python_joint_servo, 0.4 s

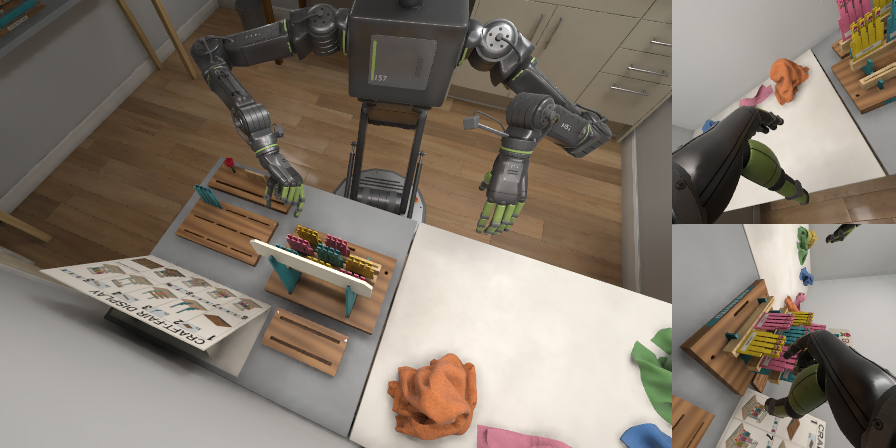R joints 69 72 -71 120 73 -39 -43, 504 -232 194, 66 -11 -74, 17 99 0, 44, tips 15 6 124, 15 87 126, 7 43 74, -10 40 66, -21 39 59. L joints 52 56 -31 129 57 -101 50, 435 250 235, 0 0 -100, -100 0 0, 96, tips 15 12 123, 21 -106 124, 4 -106 125, -13 -107 122, -28 -104 102. Torso joints 417. Base. Camera 870 13 876, -45 -13 -88, -21 98 -3
right.servo_j([1.208, 1.250, -1.241, 2.091, 1.275, -0.687, -0.751])
right.gripper.move(0.044)
right.move_thumb(0.015, 0.006, 0.124)
right.move_index(0.015, 0.087, 0.126)
right.move_middle(0.007, 0.043, 0.074)
right.move_ring(-0.010, 0.040, 0.066)
right.move_little(-0.021, 0.039, 0.059)
left.servo_j([0.910, 0.972, -0.544, 2.258, 0.988, -1.771, 0.872])
left.gripper.move(0.096)
left.move_thumb(0.015, 0.012, 0.123)
left.move_index(0.021, -0.106, 0.124)
left.move_middle(0.004, -0.106, 0.125)
left.move_ring(-0.013, -0.107, 0.122)
left.move_little(-0.028, -0.104, 0.102)
torso.move(0.417)
base.move(0.000, 0.000, 0.000)

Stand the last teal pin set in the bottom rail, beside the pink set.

right.servo_j([1.114, 1.511, -1.230, 2.031, 1.723, -0.549, -1.277])
right.move_little(-0.021, 0.039, 0.060)
left.servo_j([0.911, 0.971, -0.545, 2.257, 0.987, -1.771, 0.871])
